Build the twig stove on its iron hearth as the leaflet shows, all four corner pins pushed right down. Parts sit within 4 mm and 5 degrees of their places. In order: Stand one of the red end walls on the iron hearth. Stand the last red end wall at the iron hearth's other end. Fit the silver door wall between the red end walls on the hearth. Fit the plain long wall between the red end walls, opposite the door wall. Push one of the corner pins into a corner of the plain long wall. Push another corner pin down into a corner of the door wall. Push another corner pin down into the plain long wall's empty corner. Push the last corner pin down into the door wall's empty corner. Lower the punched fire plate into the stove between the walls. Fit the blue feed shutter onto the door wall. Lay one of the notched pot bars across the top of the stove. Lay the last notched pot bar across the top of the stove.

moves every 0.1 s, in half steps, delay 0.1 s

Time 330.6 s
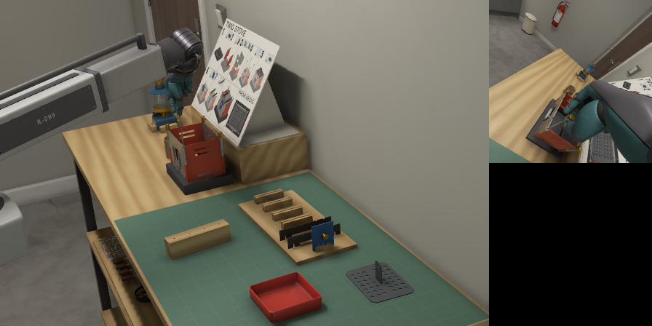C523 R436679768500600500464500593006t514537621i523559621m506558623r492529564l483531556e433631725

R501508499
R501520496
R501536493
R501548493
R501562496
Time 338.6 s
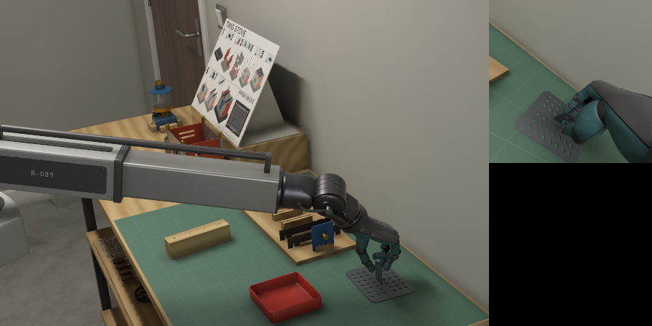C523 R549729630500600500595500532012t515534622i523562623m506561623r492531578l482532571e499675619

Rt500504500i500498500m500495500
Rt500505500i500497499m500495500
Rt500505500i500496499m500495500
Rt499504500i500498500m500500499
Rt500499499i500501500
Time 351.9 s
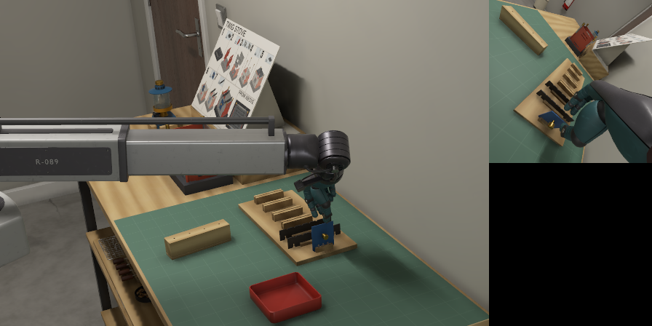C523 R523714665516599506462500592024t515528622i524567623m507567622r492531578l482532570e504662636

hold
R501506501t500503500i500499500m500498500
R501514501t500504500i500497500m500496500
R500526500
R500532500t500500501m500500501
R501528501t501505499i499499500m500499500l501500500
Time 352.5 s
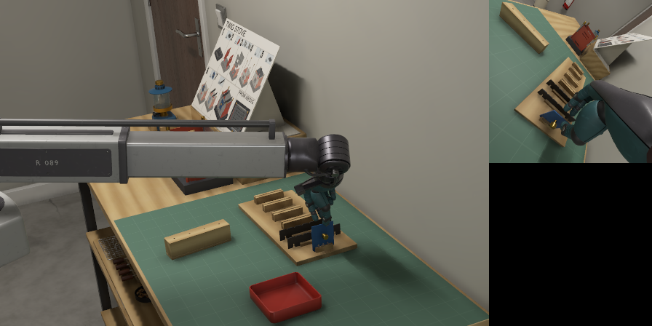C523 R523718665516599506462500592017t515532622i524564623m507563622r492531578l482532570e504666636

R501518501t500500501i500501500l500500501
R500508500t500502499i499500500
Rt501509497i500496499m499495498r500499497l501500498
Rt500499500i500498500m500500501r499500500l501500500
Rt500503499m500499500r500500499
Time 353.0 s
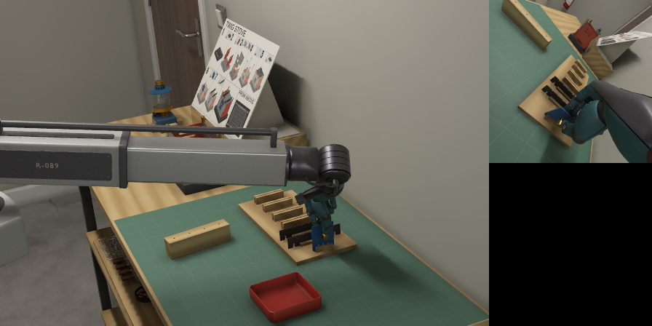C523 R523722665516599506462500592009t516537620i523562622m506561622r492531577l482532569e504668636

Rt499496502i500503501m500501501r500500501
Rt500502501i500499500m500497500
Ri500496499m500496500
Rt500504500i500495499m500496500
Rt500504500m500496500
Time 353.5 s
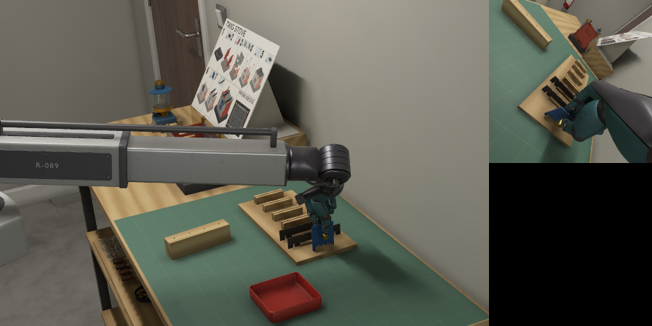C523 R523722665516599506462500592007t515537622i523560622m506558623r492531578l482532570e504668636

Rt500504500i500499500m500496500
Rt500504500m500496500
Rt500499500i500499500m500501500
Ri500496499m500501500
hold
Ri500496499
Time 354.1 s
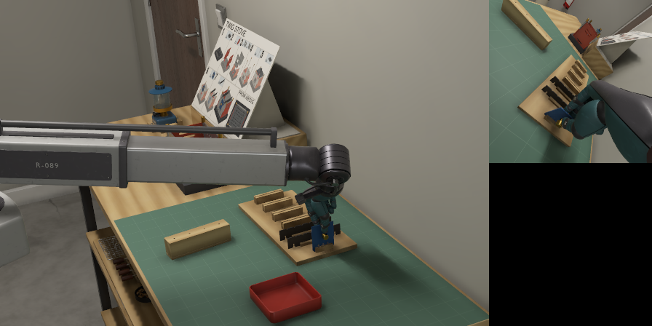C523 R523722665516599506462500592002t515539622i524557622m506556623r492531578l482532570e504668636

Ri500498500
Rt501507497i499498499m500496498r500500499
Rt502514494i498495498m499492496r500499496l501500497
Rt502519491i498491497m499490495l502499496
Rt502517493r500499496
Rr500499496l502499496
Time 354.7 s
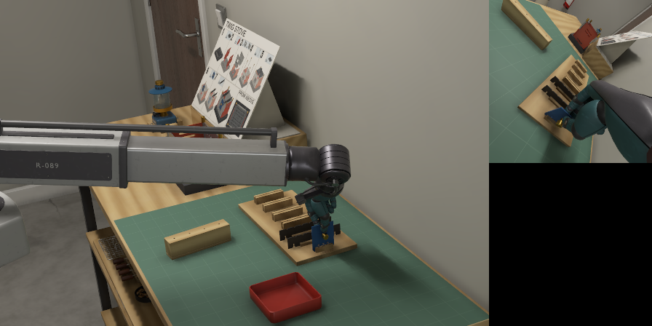C523 R523722665516599506462500592000t515542621i523554621m506554622r492530575l483531567e504668636

Rr500499496l501499496
Rr500499496l501499496
R501498501r500499496l501500496
R501486501r500499496
R500470503m499492496r500499496
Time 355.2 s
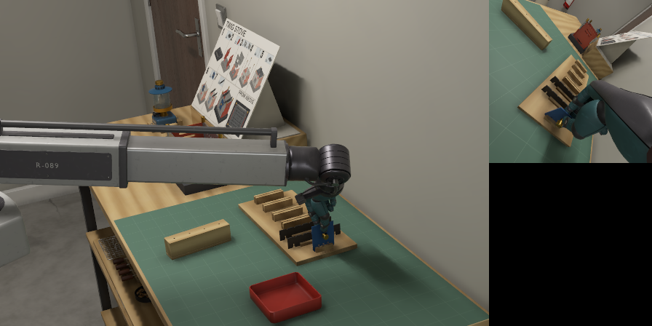C523 R523722665516599506462500592000t515542621i523554621m506554622r492529570l484530561e504668636

R499444501r500499496l500500498
R499418501500500497500
R500396500
R499384504500502497500t502516492r500500497l500501499
R490382516501506499500
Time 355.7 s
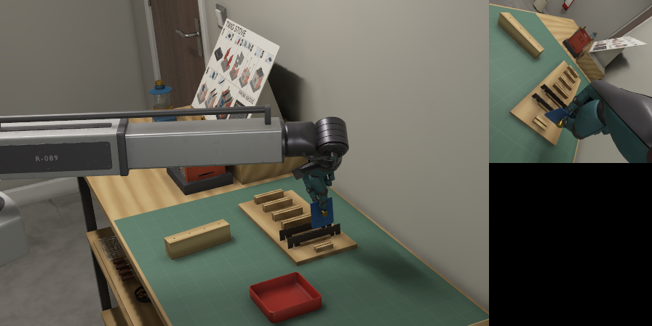C523 R523703665517598507462501592000t515542621i523554621m505554622r492528566l483530558e503652636

R476392533501510499500
R458416554501520499500
R442442575501528499500
R430470591500532500500r500501498
R424490596500534500500
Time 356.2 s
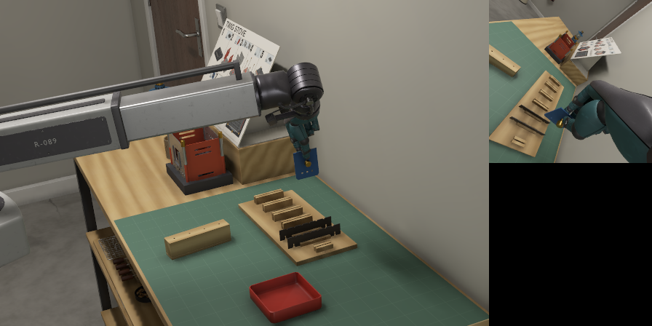C523 R514678676520598504476501597000t515541621i523554621m505554622r492528565l483531556e489630645

R424498596501536501500
R424500599501536501500
R424500599500536500500
R424500599500536500500
R425500598503536500500
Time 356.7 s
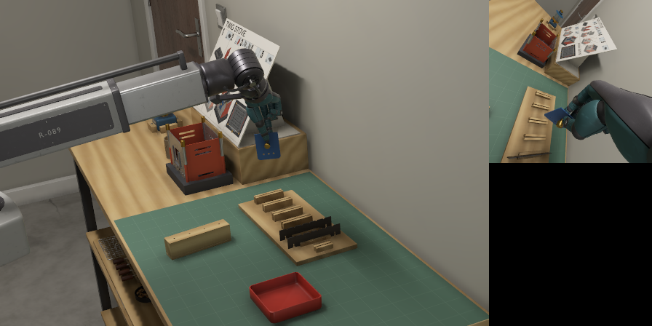C523 R492676703520598497510501599000t515541621i523554621m505554622r492529564l483531556e460629669

R425500598503536500500
R423500598501536501500t501516493
R423500598501536501500
R425500598501536501500
R425500598501536501500
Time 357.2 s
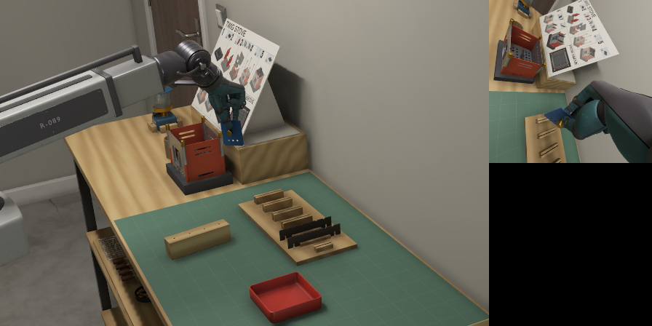C523 R471676730517598491544500590000t515541621i523554621m505554622r492529564l483531556e433630693

R425500598501536501500
R425500598501536501500
R427500596501536501500
R427500596501536501500
R427502596501536501500
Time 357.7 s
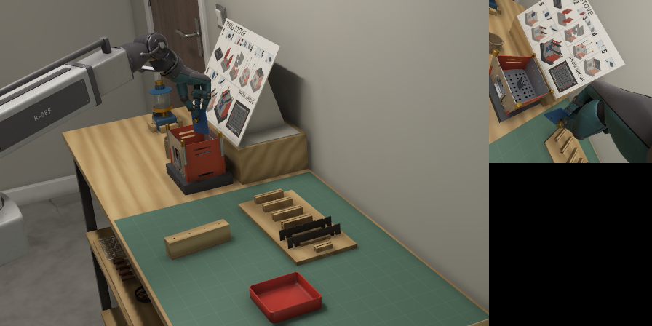C523 R447676759512598486574500567000t515541621i523554621m505554622r492529564l483531556e406630728

R428506595501536501500
R435522585501532501500
R446542571501526501500
R465564547501518501500
R482576524501510501500
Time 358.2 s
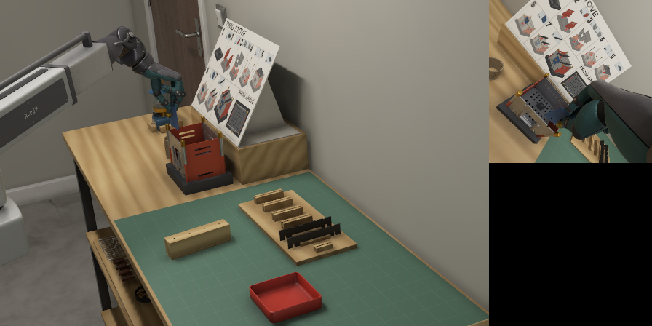C523 R429683782507598484590500543000t515541621i523553621m505554622r492529564l483531556e391637753

R494560509
R500538503
R501516499
R503504497
hold
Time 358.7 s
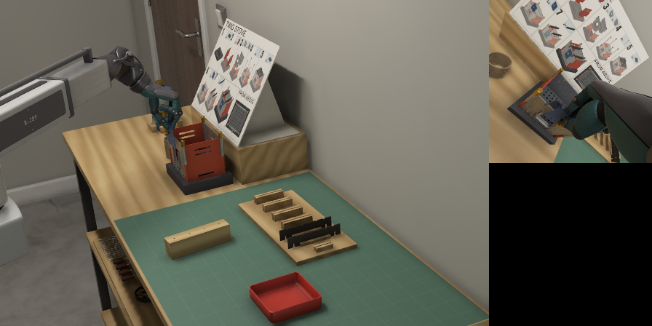C523 R427695784507598484592500540000t515541621i523553621m505554622r492529564l483531556e390645754

R503500500
Rt501516493i498492497m501493497
hold
R503500497
R504500496500502500500
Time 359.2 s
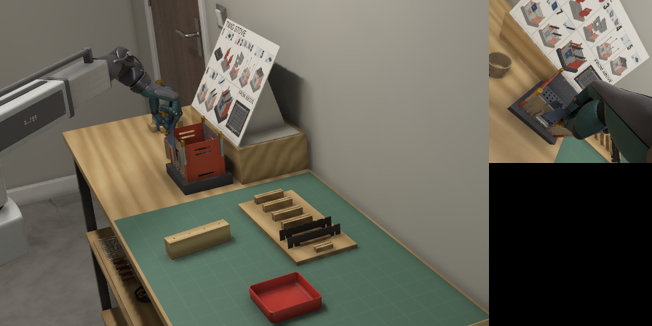C523 R427695784507599484591500540000t515542621i523554621m507555622r492529564l483531556e391645754

hold
hold
hold
R503500500500502500500
R506502500500504500500
R510504501501508499500
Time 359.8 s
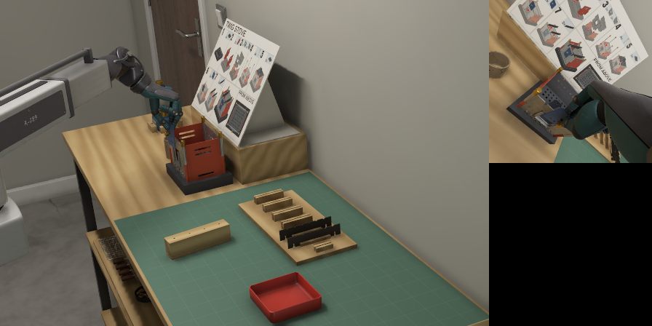C523 R427695784506598484592500539000t515542621i523554621m507555622r492529564l483531556e391645754

R511504503503512497500
R510504501503510497500
R507502501501506499500
R506500500
hold
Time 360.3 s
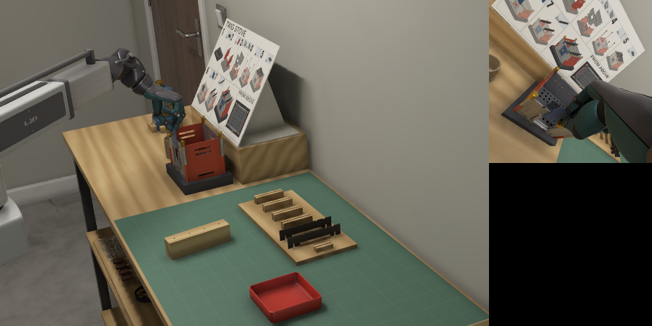C523 R429696784507599485595498531000t515542621i523554621m507555622r492529564l483531556e391647756

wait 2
R503502500
R504504501
R504508501
R503512500
R501514499t502515493m498491496
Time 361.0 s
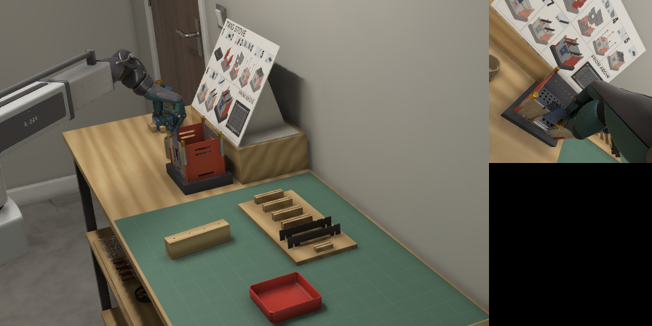C523 R430698785507599485595498531000t515542621i523554621m507555622r492529564l483531556e392648757

R501516499
R503516500
R504514499
R506512500
R506510500
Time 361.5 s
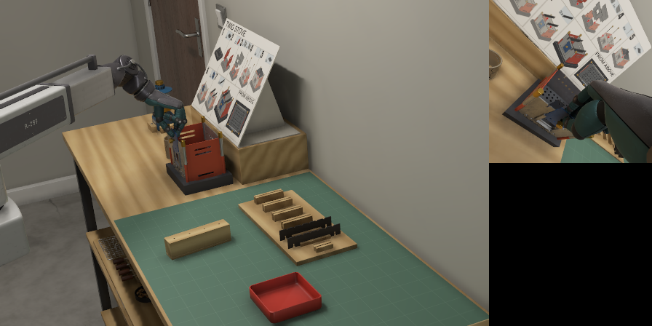C523 R430702785507599485595498531000t515541621i523554621m506554623r492529564l483531556e392652757

hold
hold
hold
Rt500501500i501508502m500504500r500500499l502500500
Rt500501500i500507502m501504500r500500499
Rt500501500i500507502m501504500r499500500
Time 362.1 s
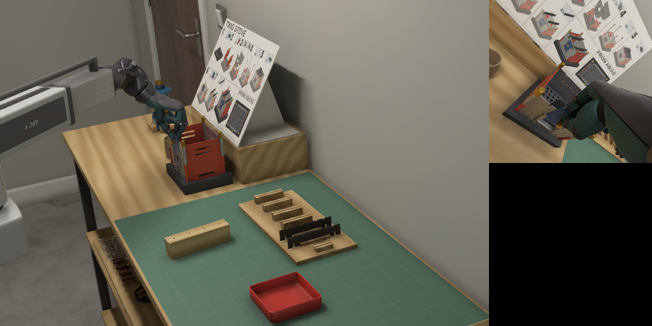C523 R430703785507599485595498532001t514541621i523557622m506556623r493529564l484531556e392652757

Rt500501500i500506501m501504500r499500500
Ri501503501m500504500
Rt500501499i501501500m500504500
hold
Rm500501500r500500499
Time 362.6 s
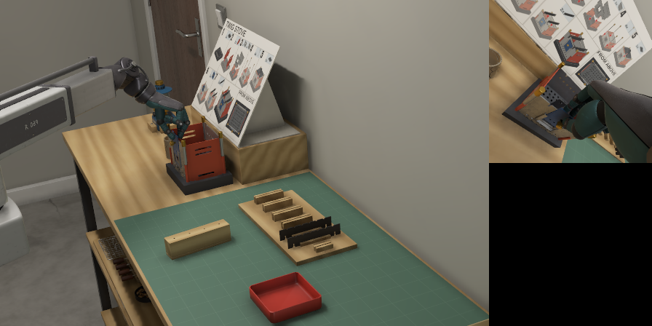C523 R430703785507599485595498531008t514540622i524563623m507562623r492528564l484531556e392652757

hold
Ri500499500
hold
hold
R503508500
R503518500
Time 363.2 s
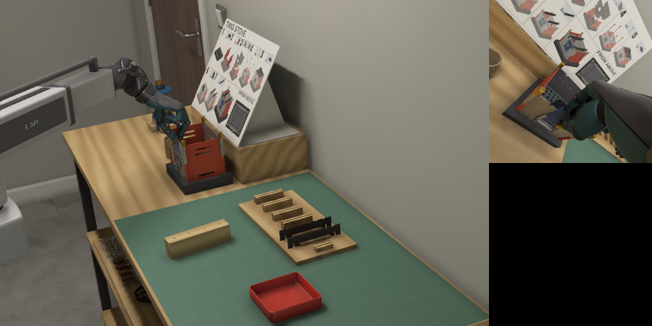C523 R430703785507599485595498531008t514540621i524562623m507563623r493528564l484531556e392653757

R503524500i500501500
R501526499
R501522499
R503516500
R503508500i500499500
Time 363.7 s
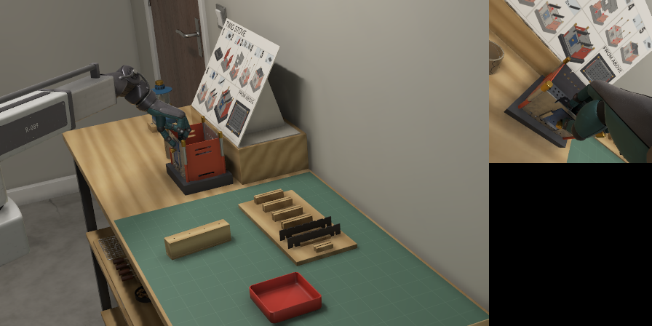C523 R430709785507599485595498531008t514539621i524562623m507563623r493528564l484531556e392657757

hold
Ri500499500
Ri500501500
Rt501493501i500501500m500499500r499502510l499501511
R500500497t501488500i500504500m500503500
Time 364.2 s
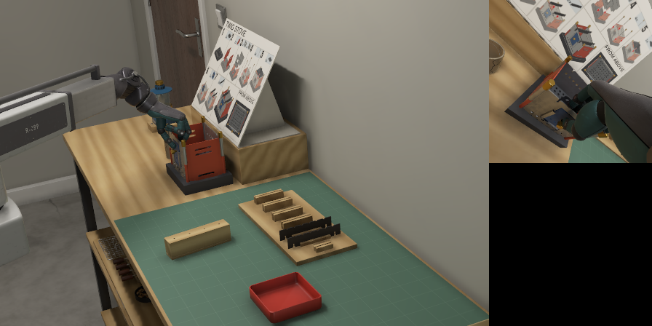C523 R430710785507599485595498531008t514539621i524562623m507563623r493528564l484531556e392658757

R497500497t501486500i500505500m500504500
Rt500493500r499501503l500500502
R501496499t500498500r500501503l500500502
R503484500t500501500r500501503l500501502
R504470499l500501502
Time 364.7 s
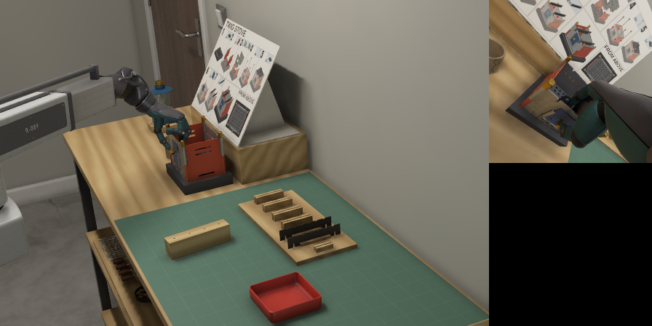C523 R430708785507599485595498531025t515527622i524567623m507567623r492531577l482532567e391657757

R507450493500498500500l500501504
R513434484500494500500
R530442465499484501500l500500502
R548460443499474501500
R565480423501464501500
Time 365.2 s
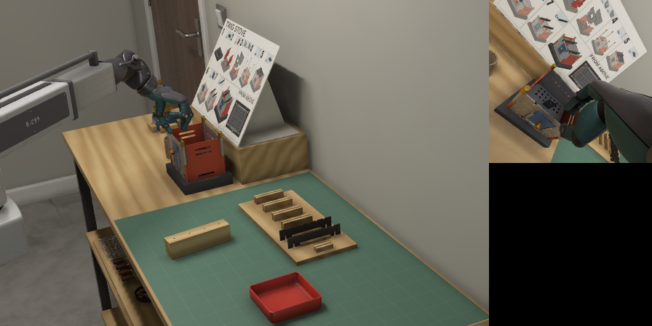C523 R434696779508599485592499540024t515528622i524567623m507567623r492532578l482532570e394647752

R576494409501458501500
R580500405499456501500
R582500404499454501500
R582500404501454501500
R582502404501454501500
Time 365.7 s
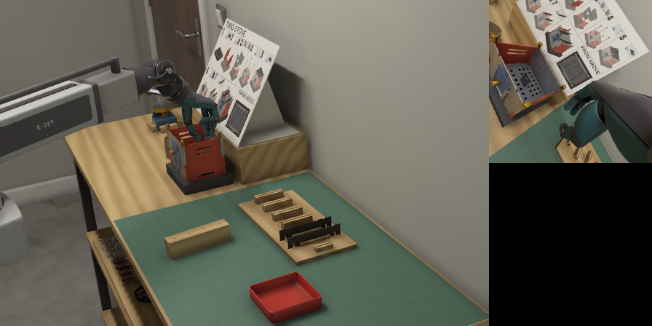C523 R455694755511599489568500573024t515528622i524567623m507567623r492532578l482532570e414644721

R582502404499454501500
R582500404499454501500
R582500406500454500500
R582500406500454500500
R582502404499454501500
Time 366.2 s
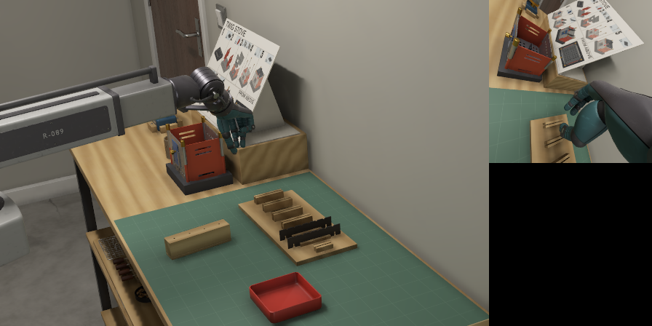C523 R480694726514599496526500596024t515528622i524567623m507567623r492532578l482532570e447644688

R582502404499454501500
R582502406500454503500
R582508406500456503500
R579524409499456501500
R573542415499458501500
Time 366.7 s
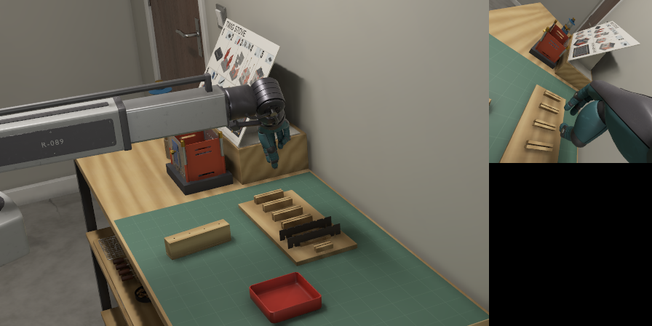C523 R500695702513599502488499599024t515528622i524567623m507567623r492532578l482532570e473645669

R563568428499466501500
R549590445499474501500
R531594466497482500500
R515586482497490500500
R504564493
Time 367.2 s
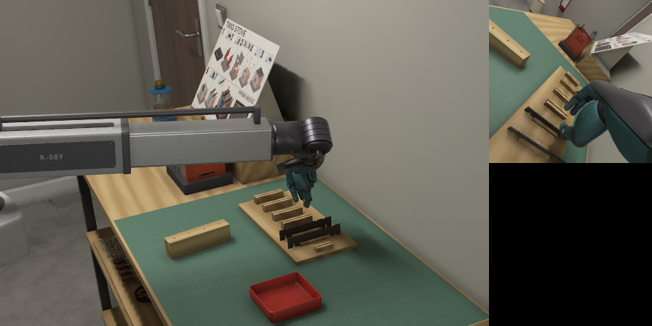C523 R513717687511599505462500592024t515528622i524567623m507567623r492532578l482532570e497662656

R501538499
R501516501
hold
hold
hold
hold
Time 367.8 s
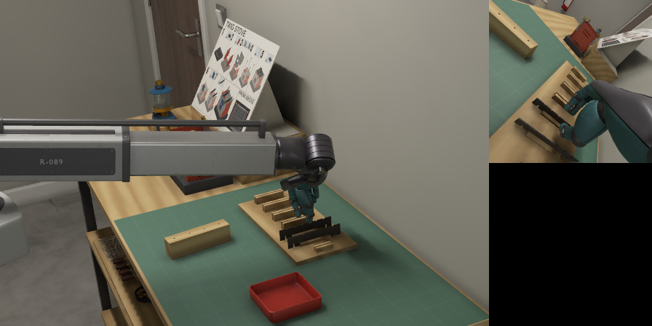C523 R514724686511599504461500592024t515528622i524567623m507567623r492532578l482532570e498670655

hold
R499500501
R497500503
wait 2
R501500501
R501502501t500501500m500499500
R501506501t500504500i500497500m500496500
R501514501
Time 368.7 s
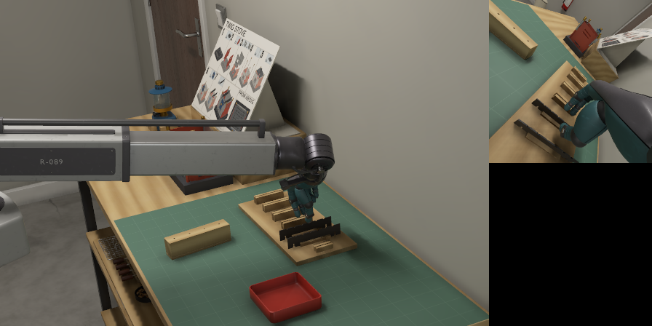C523 R514724686511599504461500592024t515528622i524567623m507566623r492532578l482532570e498671656

R501524501t500504500i500496500
R504530501i500499500
R504526501t501508498i499497500m499496499r500499497l500500498
R501518501t500499500i500499500m499500500r500499500l500500501
R499510501t500505498i500497499m500497499r500499499l501500500
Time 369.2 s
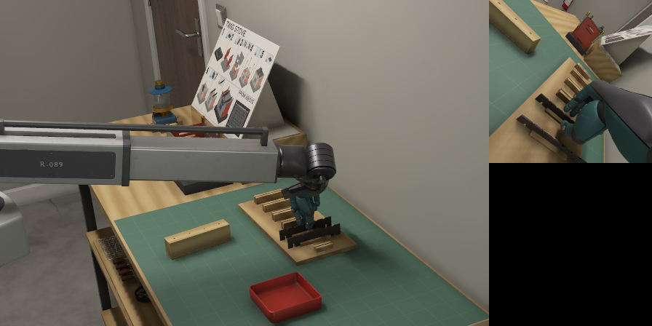C523 R514731686511599504461500592011t516535621i523563623m506561622r492531577l482532569e499676656

Rt499497501i501500500m500502501r500500501l500500502
Ri500501500
Rm500502501
Rt500500501m500499500
Rt500504501i500497500m500495500
Rt500505500
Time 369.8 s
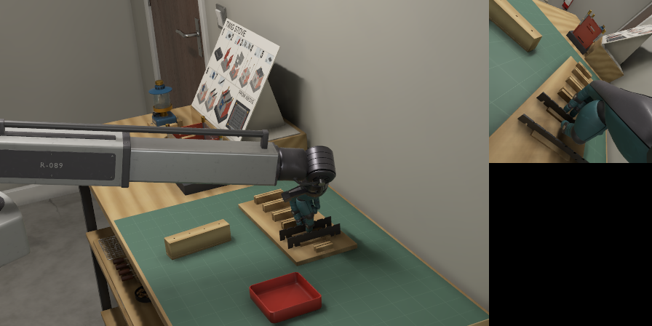C523 R514731687511599504461500592014t515533622i524563623m506562623r492531578l482532571e499677656

Rt500505500m500495500
Rt500505500i500497500m500495500
Rt500504500i500495499m500495500
Rt500505500m500495500
Rt500500499i500495499m500500499
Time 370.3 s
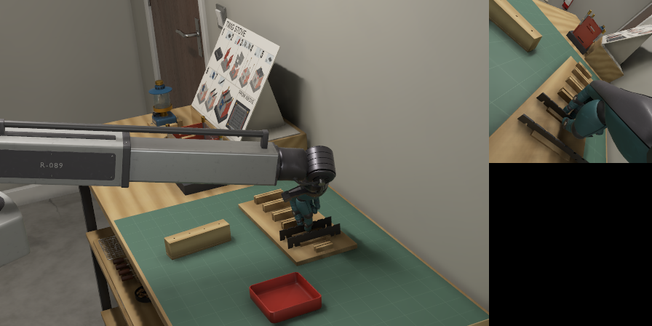C523 R514731687511599504461500592001t515540623i524557622m506555624r492531578l482532571e499677656

Rt500504498i500499499m500497498
Rt501512495i499496499m500493497r500499497l501500498
Rt502520491i498493498m499489495r500499496l502499496
Rt503521490i498491497m499488494r500499496
Rt503521490m499488494r500499496l502499496
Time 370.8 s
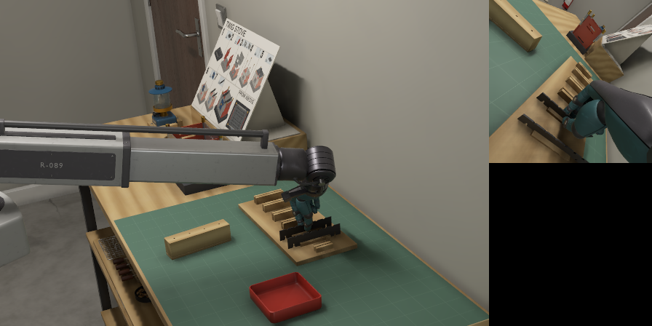C523 R514731687511599504461500592000t515541622i523554621m506554623r492530576l483531568e499677656

Rr500499496l502499496
Rr500499496l501499496
Rr500499496l501499496
Rr500499496
R500498500r500499496
R500486500r500499496l500501499
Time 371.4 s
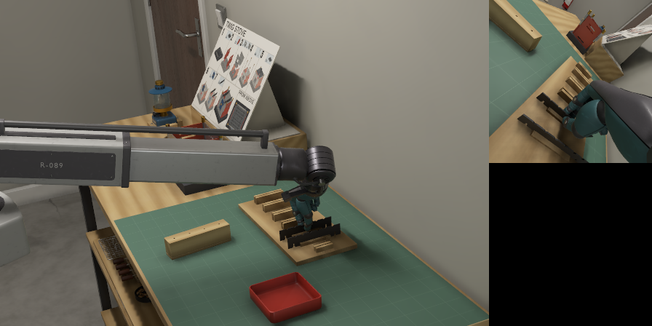C523 R514731687511599504461500592000t515541622i524553621m507553623r492529570l484529561e498677656

R500470500
R500446500r500500496l500501499
R500422503
R494408511l500501499
R486408526
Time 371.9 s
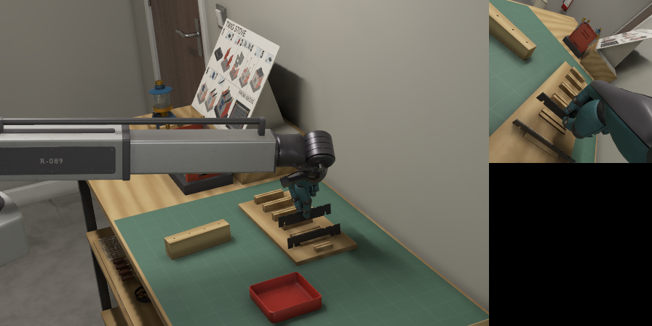C523 R514717687511599504461500592000t515541622i524553621m507553623r492528566l483530558e498662656

R469430551r500500497l500501499
R454454575
R442472589500502500500
R437480598
R435482602
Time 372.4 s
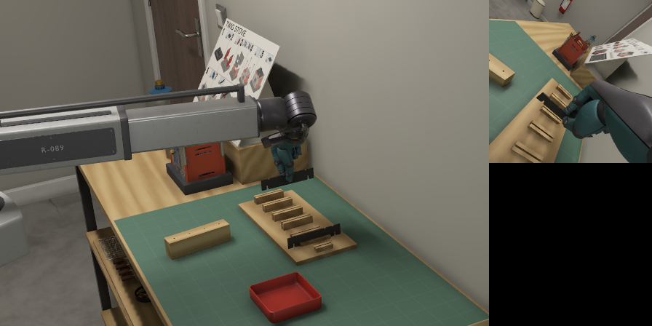C523 R502702705511599504462501593000t515541622i524553621m507553623r492528564l483531556e485651674

R435484602
R434484601
R434484601
R435484602
R437482601
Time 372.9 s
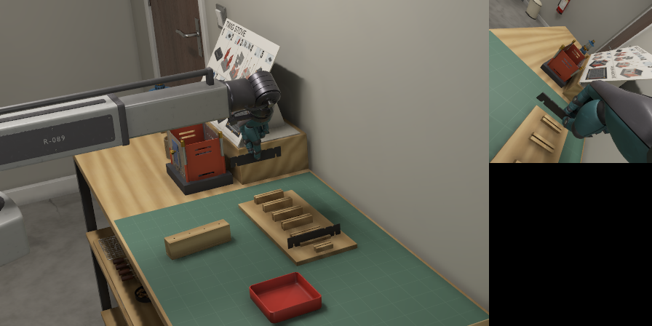C523 R483698733511599503462501593000t515541622i524553621m507553623r492528564l483531556e468647698

R437482601
R435482599503502500500
R435484599
R437484601
R437482601
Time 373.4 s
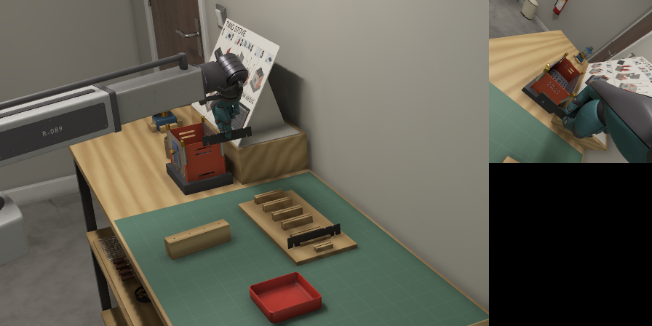C523 R465693761512599504463501593000t515541622i524553621m507553623r492528564l483531556e452643721

R437482601
R437482601
R437484598
R441488591
R449494579
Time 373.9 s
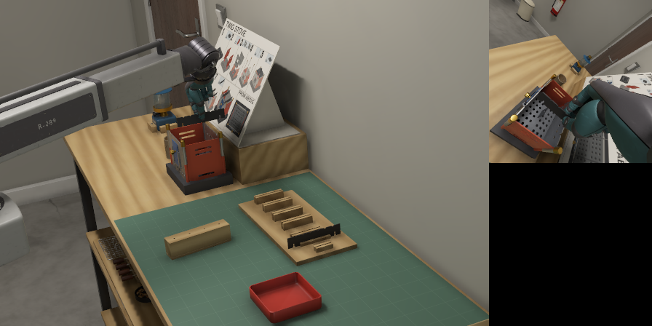C523 R447688789512599504463501593000t515541622i524553621m507553623r492528564l483531556e437639745

R465516555501502501500
R479538533
R492540514
R500530503
R503518497t504521490i498493498m498487494r499501499
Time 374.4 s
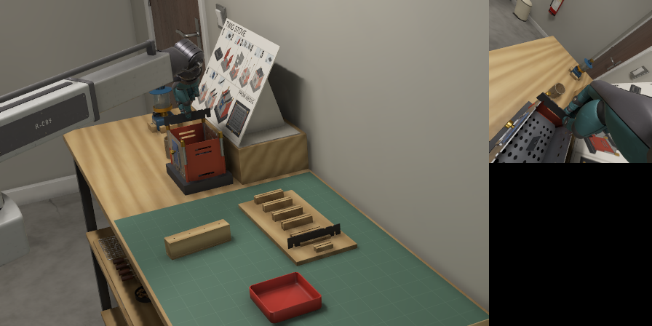C523 R439695800511599504464500593000t515541622i524553621m507553623r492528564l483531556e432646753

hold
hold
hold
hold
hold
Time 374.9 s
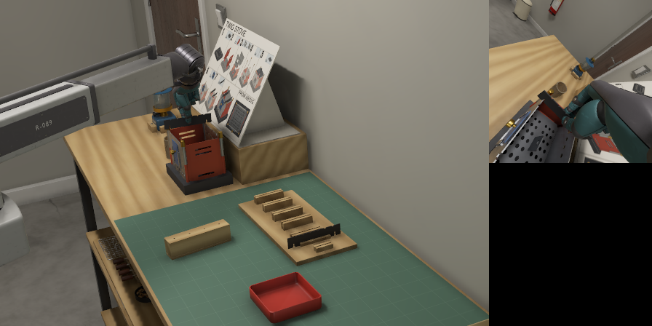C523 R439697800511599504464500593000t516541622i523553621m509552623r492529564l483531556e433646753

R503498497
Rm496487493
hold
hold
R501500499499498499500
R501502499500496497500
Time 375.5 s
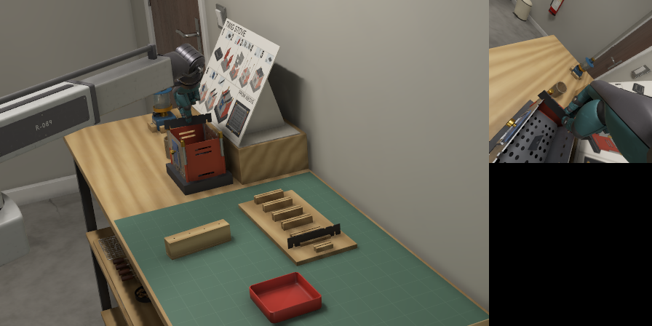C523 R440697799512599504463501593000t517541622i523553621m509552623r492529564l483531556e433646753

R501506501500492497500
R501508501499490496500
R503506500499492496500t502521490i499494498m496487492
R501504499
hold
